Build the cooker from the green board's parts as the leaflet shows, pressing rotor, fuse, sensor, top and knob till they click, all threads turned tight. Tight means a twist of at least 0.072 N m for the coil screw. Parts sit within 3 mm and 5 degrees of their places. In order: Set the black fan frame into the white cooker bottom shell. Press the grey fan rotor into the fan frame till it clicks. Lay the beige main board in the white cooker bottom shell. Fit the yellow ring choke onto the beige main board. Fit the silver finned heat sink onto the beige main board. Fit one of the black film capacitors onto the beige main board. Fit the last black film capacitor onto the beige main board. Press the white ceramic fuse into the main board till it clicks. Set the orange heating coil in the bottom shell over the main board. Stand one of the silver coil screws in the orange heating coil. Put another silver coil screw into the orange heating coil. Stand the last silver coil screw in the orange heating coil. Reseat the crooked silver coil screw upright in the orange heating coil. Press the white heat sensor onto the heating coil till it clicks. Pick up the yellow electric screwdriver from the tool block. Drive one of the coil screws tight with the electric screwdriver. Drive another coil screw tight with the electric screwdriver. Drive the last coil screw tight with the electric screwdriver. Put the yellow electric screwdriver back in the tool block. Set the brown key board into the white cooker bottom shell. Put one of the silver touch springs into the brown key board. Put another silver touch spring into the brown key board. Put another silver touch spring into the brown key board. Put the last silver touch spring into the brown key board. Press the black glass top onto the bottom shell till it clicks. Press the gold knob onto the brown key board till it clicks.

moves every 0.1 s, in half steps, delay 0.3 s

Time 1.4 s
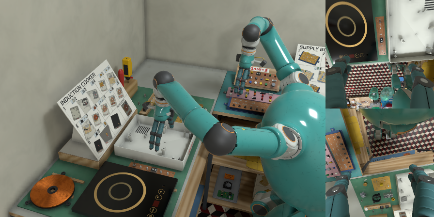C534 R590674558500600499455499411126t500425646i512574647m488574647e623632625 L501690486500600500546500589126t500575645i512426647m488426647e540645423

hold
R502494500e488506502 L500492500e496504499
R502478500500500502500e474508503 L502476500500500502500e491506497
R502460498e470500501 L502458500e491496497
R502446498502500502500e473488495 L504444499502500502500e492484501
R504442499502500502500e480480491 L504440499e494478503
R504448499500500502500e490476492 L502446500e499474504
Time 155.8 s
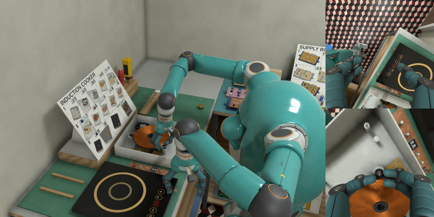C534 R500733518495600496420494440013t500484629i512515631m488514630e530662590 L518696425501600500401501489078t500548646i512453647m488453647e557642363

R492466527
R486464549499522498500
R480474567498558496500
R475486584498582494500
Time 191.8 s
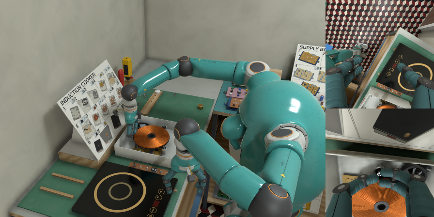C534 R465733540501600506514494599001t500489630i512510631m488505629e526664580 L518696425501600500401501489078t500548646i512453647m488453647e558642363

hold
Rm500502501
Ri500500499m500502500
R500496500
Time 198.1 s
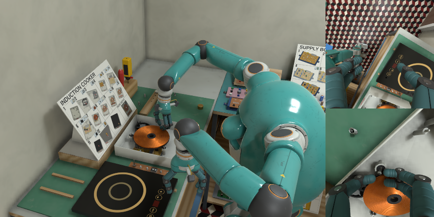C534 R499733555493600495554500416015t500483630i512515630m488515630e550658614 L518696425501600500401501489078t500548646i512453647m488453647e557642363

hold
hold
hold
R500502500
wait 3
Rt500505500i500495500m500495500
hold
Rt500505500m500495500
Rt500504500i500495500m500495500
Rt500503500i500495500m500495500
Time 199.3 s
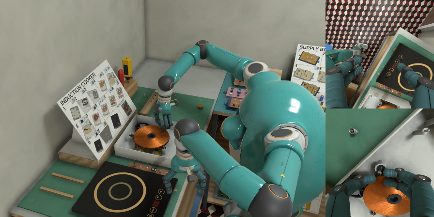C534 R499733555493600495554500416014t500484630i512515630m488515631e550658614 L518696425501600500401501489078t500548646i512453647m488453647e557642363

Rt500504500i500495500m500495500
Rt500504500i500495500m500495500
Rt500504500i500497500
Rt500501498i500499499m500499499
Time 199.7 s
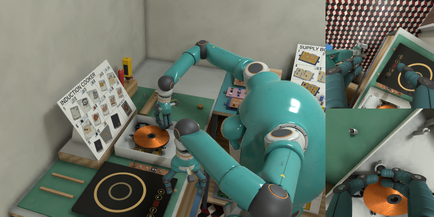C534 R499733555493600495554500416002t500489630i512509631m488509631e550658614 L518696425501600500401501489078t500548646i512453647m488453647e557642363

Rt500501498i500499499m500500499
Rt500502498i500497498m500499499
Ri500497499
hold
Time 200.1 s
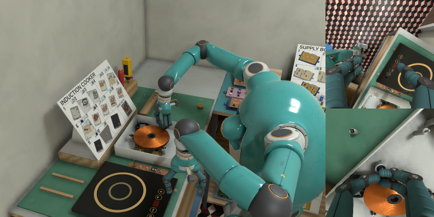C534 R499733555493600495554500416000t500492630i512506631m488504631e550658614 L518696425501600500401501489078t500548646i512453647m488453647e557642363

hold
hold
hold
hold
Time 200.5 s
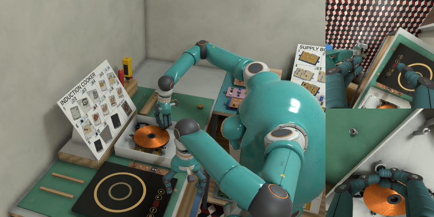C534 R499733555493600495554500416000t500492630i512505631m488504630e550658614 L518696425501600500401501489078t500548646i512453647m488453647e557642363

hold
R502498499
R502496499
R503496501
R504496500
R504498500
R504498500
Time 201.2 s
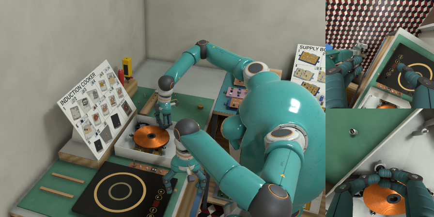C534 R499732555493600495555500416000t500492630i512505631m488504630e551657614 L518696425501600500401501489078t500548646i512453647m488453647e557642363

R504498500
R504498500
R504500500
hold
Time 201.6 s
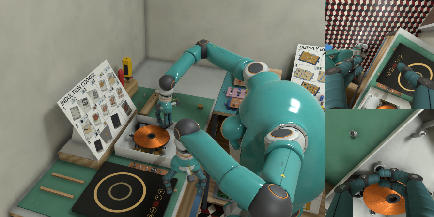C534 R500732555493600495554500416000t500492630i512505631m488504630e551657615 L518696425501600500401501489078t500548646i512453647m488453647e557642363

hold
hold
R498500501
hold
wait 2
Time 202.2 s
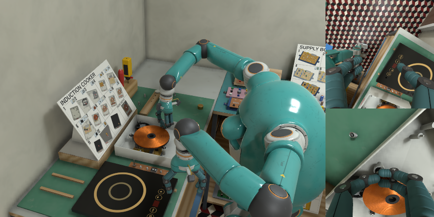C534 R501732555493600495554500416000t500492630i512505631m488504630e552657615 L518696425501600500401501489078t500548646i512453647m488453647e557642363

hold
R500502500
hold
R500504500
hold
R500502500
